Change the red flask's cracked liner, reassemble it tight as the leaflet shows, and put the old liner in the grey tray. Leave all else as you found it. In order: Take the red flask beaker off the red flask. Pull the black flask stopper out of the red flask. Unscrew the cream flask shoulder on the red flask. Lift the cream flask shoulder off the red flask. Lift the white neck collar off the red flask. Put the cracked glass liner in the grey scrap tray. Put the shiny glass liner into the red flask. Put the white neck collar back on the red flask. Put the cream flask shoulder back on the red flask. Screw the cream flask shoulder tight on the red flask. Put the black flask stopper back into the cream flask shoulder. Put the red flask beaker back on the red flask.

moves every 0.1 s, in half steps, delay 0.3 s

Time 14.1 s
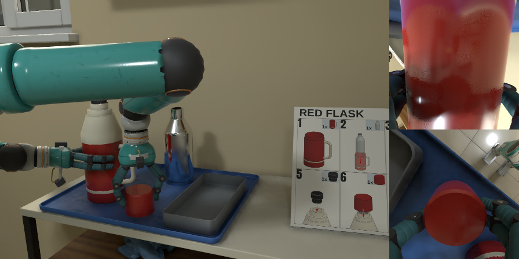C513 R466596462500600500405500469064t500459645i512541646m488540646e495510400 L435576496590514542458500591104t500561646i512440647m488441647e313563498

hold
R500504500t500521496i500483498m500483498
R500502500t500499500i500499500m500499500
Rt500499500i500501500m500501500
R503500500t500498500i500503500m500503500
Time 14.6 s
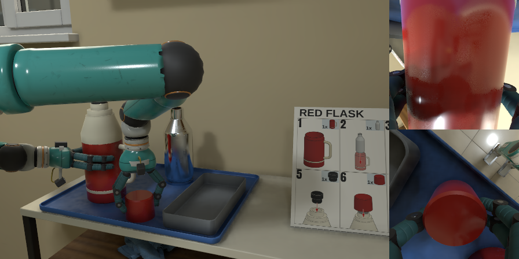C513 R466599462500600500405500468065t500459645i512541646m488540646e495511401 L435576496590514542458500591104t500561646i512440647m488441647e313563498

R503500500t500498500i500503500m500504500
R500496500t500493500i500507500m500508500
R500476500t500491500i500508500m500509500
R502450501t500493500i500505500m500506500
R502426501500502500500
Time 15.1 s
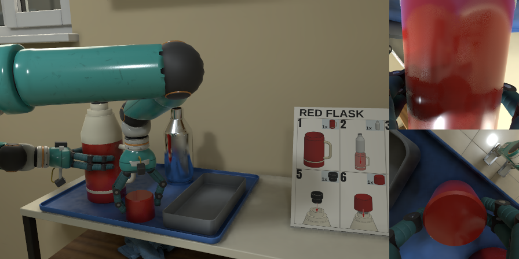C513 R466599462500600500405500468074t500454645i512546646m488545646e495511401 L435576496590514542458500591104t500561646i512440647m488441647e313563498

R499410502500504500500t500500501
R499398502500508500500
R499396502499512502500
R499394502497512500500
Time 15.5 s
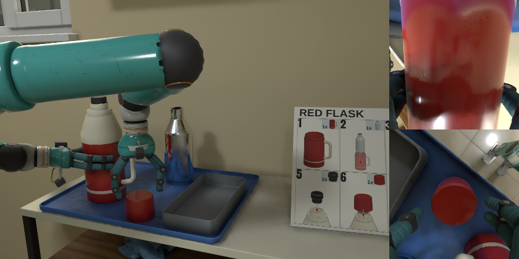C513 R466587463500600500405500469086t500448645i512551646m488550646e495507399 L435576496590514542458500591104t500561646i512440647m488441647e313563498

R499394504497512500500
R499394504500512500500e491462498
R500396503500514500500e491462498
R497396503499514502500
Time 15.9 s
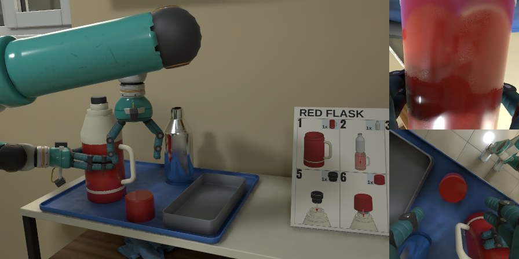C513 R465561463500600500402500478085t500448646i512551646m488550646e493496395 L435576496590514542458500591104t500561646i512440647m488440647e313563498

R495396506497514500500
R486400517498516499500
R474408530500522500500
R457428550499528502500
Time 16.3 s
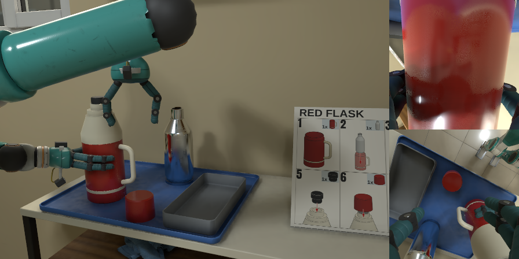C513 R464541464500600500401500487085t500448646i512551646m488550646e492491394 L435576496590514542458500591104t500561646i512440647m488441647e313563498

R444452565497530500500
R433478574498532499500e469484597
R429494579500532500500e462484594
R431502577500530500500
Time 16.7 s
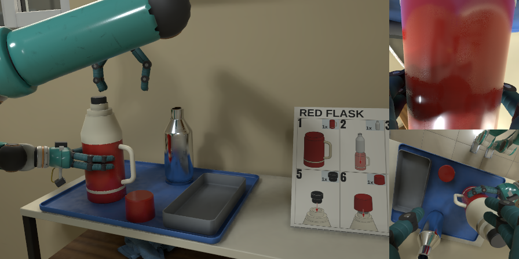C513 R456522473500600500400500508085t500448646i512551646m488550646e488486411 L435576496590514542458500591104t500561646i512440647m488441647e313563498

R434506573500528500500
R449506556500522500500
R465504538502516501500
R484502518
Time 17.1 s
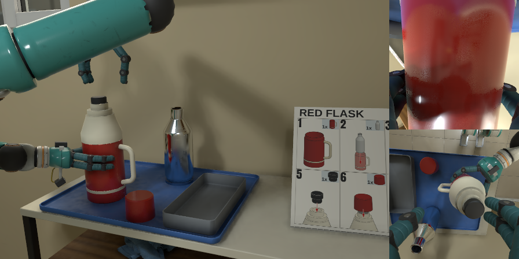C513 R441521490500600499405500530085t500448646i512551646m488550646e480483430 L435576496590514542458500591104t500561646i512440647m488440647e313563498

R498502506
hold
hold
hold
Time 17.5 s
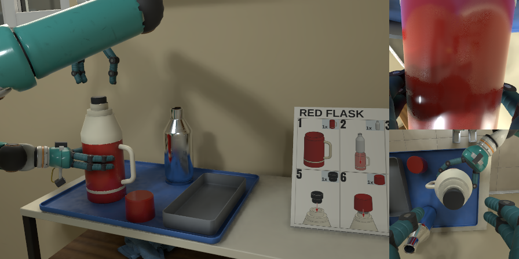C513 R436522495500600500407500537085t500448646i512551646m488550646e476483436 L435576496590514542458500591104t500561646i512440647m488441647e313563498

hold
R503502500
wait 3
R503512503t500505499i500494500m500495500
R503524503
R502530501t500504500i500494500m500495500
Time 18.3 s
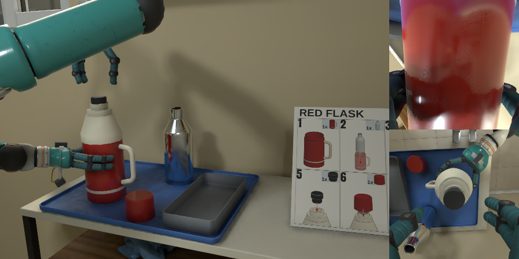C513 R436522495500600500407500537085t500448646i512551646m488550646e476483435 L435576496590514542458500591104t500561646i512440647m488440647e313563498

R502528501t500502500i500494500m500495500
R502524501i500494500m500495500
R502522501t500502500i500495500m500495500
R502522501t500503500i500495500m500495500
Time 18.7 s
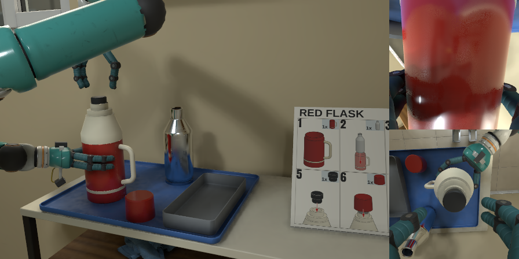C513 R437527495500600500407500537075t500453645i512545646m488546646e477486435 L435576496590514542458500591104t500561646i512440647m488440647e313563498

R502522501t500505500i500495500m500495500
R500520500t500505500i500495500m500495500
R500516500t500505500i500495500m500495500
R502510501t500505500i500495500m500495500
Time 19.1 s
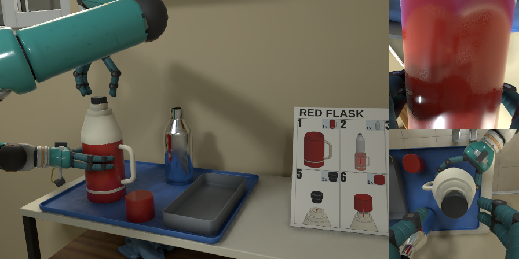C513 R437531495500600500407500537067t500455645i512539646m488540646e478488435 L435576496590514542458500591104t500561646i512440647m488440647e313563498

Rt500505500i500496500m500495500
R502502501t500505500i500495500m500495500
Rt500505500i500496500m500495500
Rt500505500i500496500m500495500
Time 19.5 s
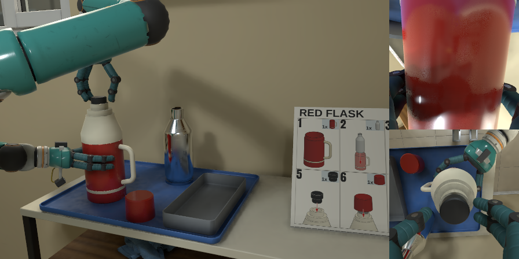C513 R437534495500600500407500537055t500461645i512533646m488534647e479489435 L435576496590514542458500591104t500561646i512440647m488440647e313563498

Rt500505500i500496500m500495500
Rt500505500i500496500m500495500
Rt500504500i500496500m500495500
Rt500505500i500501500m500495500
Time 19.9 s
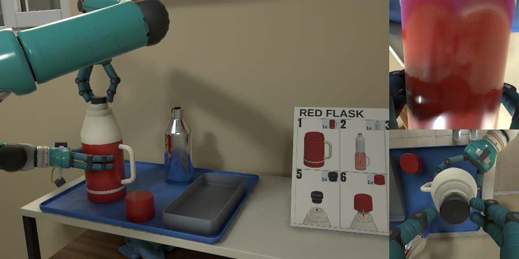C513 R437534495500600500407500537046t500466645i512529646m488530647e479489435 L435576496590514542458500591104t500561646i512440647m488440647e313563498

Rt500504500i500501500m500499500
Rt500505499i500495499m500495499
Rt500518494i500484496m500484495
Rt500526489i500478493m500477492
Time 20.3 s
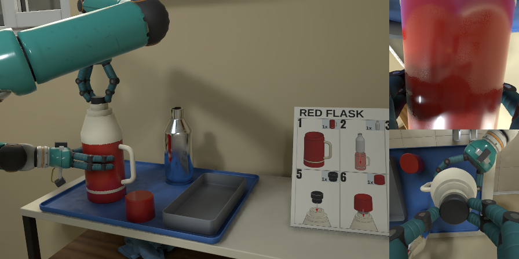C513 R437534495500600500407500537037t500472645i512527646m488525647e479489435 L435576496590514542458500591104t500561646i512440647m488440647e313563498

Rt500526489
Rt500527489i500478493m500478492
Rt500529488i500477492m500476491
Rt500532485i500474490m500473489
Rt500535483i500471489m500471488
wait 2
R501486498e496486499
R503470497
R509442492500502500500
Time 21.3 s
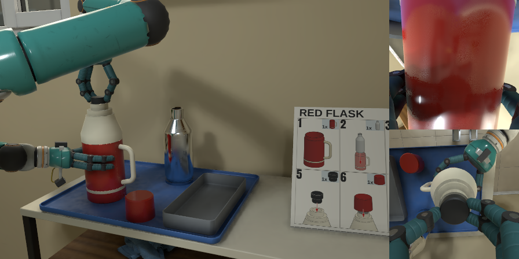C513 R437534495500600500407500536032t500475645i512525646m488523646e479489435 L435576496590514542458500591104t500561646i512440647m488440647e313563498

R520436480498506499500
R544456456498510499500
R564490431500514500500
R578510419500518500500
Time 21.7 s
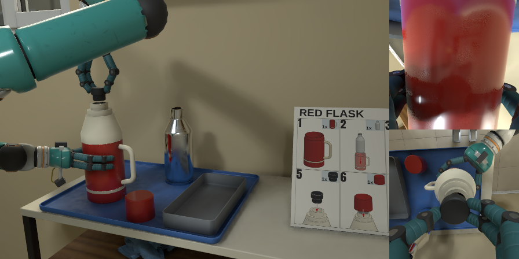C513 R439524493500600500408500539032t500475645i512525646m488523646e478484433 L435576496590514542458500591104t500561646i512439647m488440647e313563498

R575516419500518500500e539500396
R570532425499516502500
R563550433499516502500
R550574448498514499500
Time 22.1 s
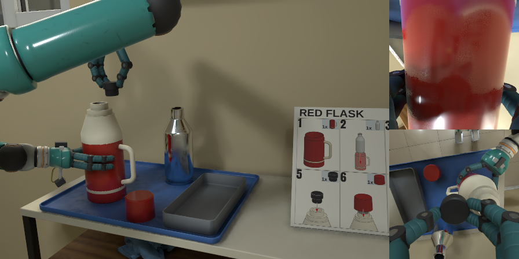C513 R451523479500600501412500548032t500475645i512525646m488523646e485484419 L435576496590514542458500591104t500561646i512440647m488441647e313563498

R536592465498512499500
R521606479500508500500
R511610491500506500500
R507610495500504500500
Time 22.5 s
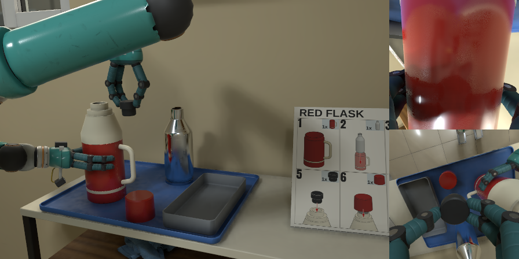C513 R463536466500600500418500557032t500475645i512525646m488523646e491487399 L435576496590514542458500591104t500561646i512440647m488441647e313563498

R504610498500504500500
R505610497500504500500e505528510
R505606497500506500500
R504584498502504501500
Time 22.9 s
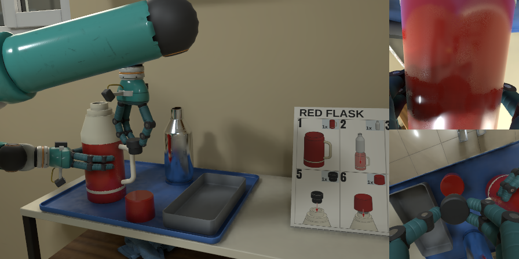C513 R466562463500600500421500561032t500475645i512525646m488523646e493495395 L435576496590514542458500591104t500561646i512440647m488440647e313563498

R501562498
R500542500
R502530501
R502516501
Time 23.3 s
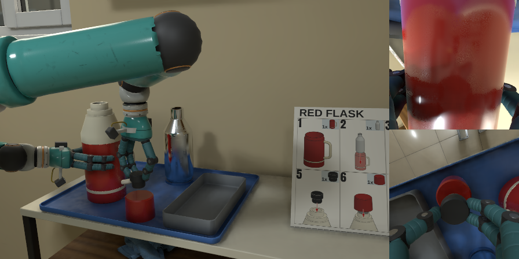C513 R466581462500600500422500562032t500475645i512525646m488523646e494501397 L435576496590514542458500591104t500561646i512440647m488440647e313563498

hold
hold
R500504500t500519493i500485495m500485495
R500502500t500499500i500499500m500499500
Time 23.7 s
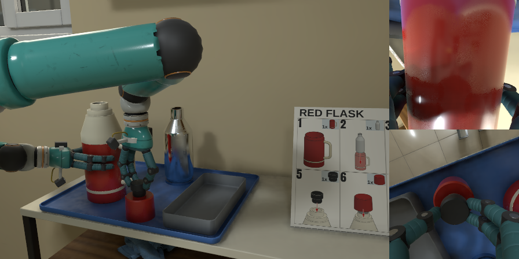C513 R466584462500600501422499562032t500475644i512525646m488523646e494502398 L435576496590514542458500591104t500561646i512440647m488440647e313563498

Rt500499500i500501500m500501500
Rt500498500i500503500m500503500
Rt500498500i500504500m500504500
R500496500t500492500i500508500m500510500
R500476500t500483500i500515500m500518500
R502452501500502500500t500477501i500522500m500524500
R502430501500508500500t500481501i500519500m500520500
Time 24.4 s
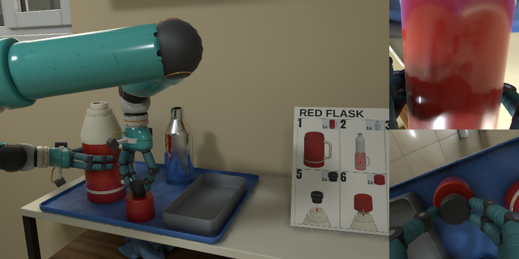C513 R466585462500600500422500562040t500471645i512529646m488527647e494503398 L435576496590514542458500591104t500561646i512440647m488440647e313563498

R500420500498518499500t500489500
R499418502498532499500
R500420503499544502500
R499412504499554502500
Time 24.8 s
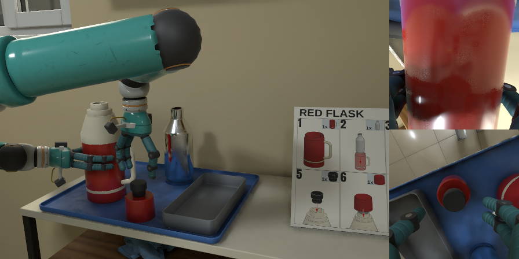C513 R466573462500600501425500566085t500448646i512550647m488550647e494499396 L435576496590514542458500591104t500561646i512440647m488440647e313563498

R499404504497564500500e492464501
R496398507497570500500
R492400509500574500500
R486410517500580500500
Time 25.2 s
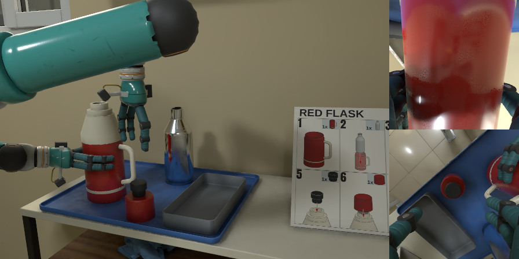C513 R466551463500600500458500591090t500446645i512553646m488553647e492491394 L435576496590514542458500591104t500561646i512439647m488440647e313563498

R478424526497586500500
R469444536497588500500
R462458544497590500500
R457474550499590502500
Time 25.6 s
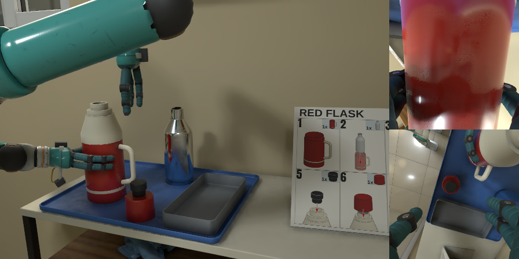C513 R463534465500600501508499600090t500446645i512553646m488553647e491487396 L435576496590514542458500591104t500561646i512440647m488441647e313563498

R453486555500592500500e478480563
R452498556498592499500e474480564
R448502558498590499500
R446506559500588500500
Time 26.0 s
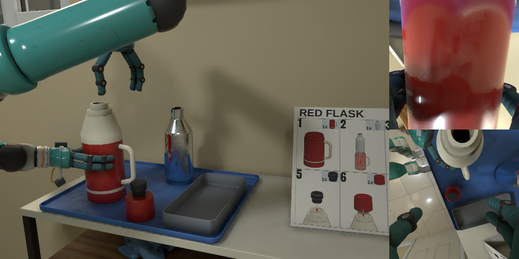C513 R453525477500600500574500568090t500446645i512553646m488553647e487482412 L435576496590514542458500591104t500561646i512439647m488440647e313563498

R449504556500586500500
R458504548500574500500
R467504538500556500500
R479502524500538500500
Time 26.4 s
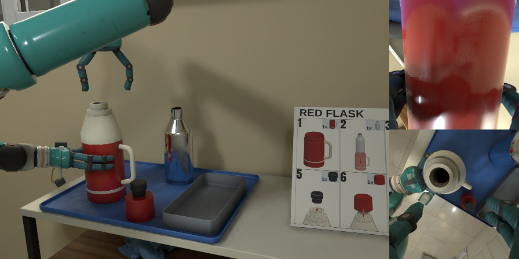C513 R442526489500600499600500508090t500446645i512553646m488553647e480479427 L435576496590514542458500591104t500561646i512439647m488440647e313563498

R488502514500522500500
R496502507
R500502503502502501500
hold
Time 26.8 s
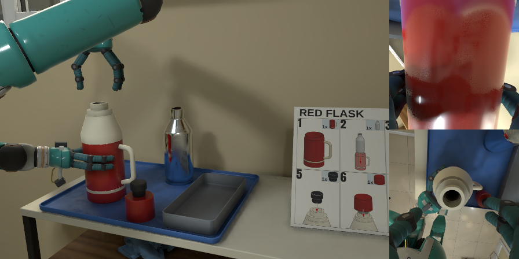C513 R437526495500600499597500478090t500446645i512553646m488553647e476478433 L435576496590514542458500591104t500561646i512439647m488440647e313563498

R502500501500500500500
R502500501
R502504501t500508500i500495500m500496500 Li500535499
R500516500t500509500i500494500m500495500
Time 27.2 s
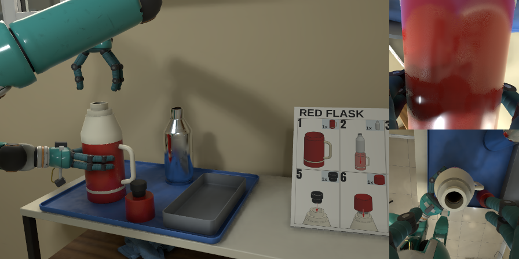C513 R437526495500600500597500477090t500446645i512553646m488553647e476478433 L435576496590514542458500591104t500561646i512440647m488440647e313563498

R500530500t500507500
R503536500t500501500i500494500m500495500e505508497
R503536500i500495500m500495500
R502532501t500499500i500495500m500495500
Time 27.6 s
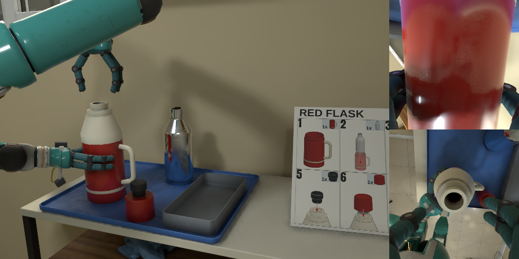C513 R437529495500600500597500477078t500453645i512548646m488549647e476480433 L435576496590514542458500591104t500561646i512439647m488440647e313563498

R502532501t500502500i500495500m500495500
R500530500t500503500i500495500m500495500
R500530500t500504500i500495500m500495500
R502526501t500505500i500495500m500495500
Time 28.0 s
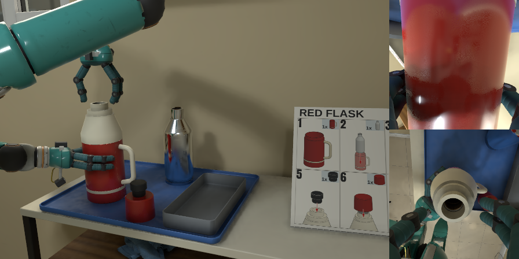C513 R437536495500600500597500477073t500453645i512542646m488544647e477482433 L435576496590514542458500591104t500561646i512439647m488440647e313563498

R502522501t500505500i500495500m500495500
R502514501t500505500i500495500m500495500
Rt500499500i500501500m500499500
Rt500515498i500490498m500490498
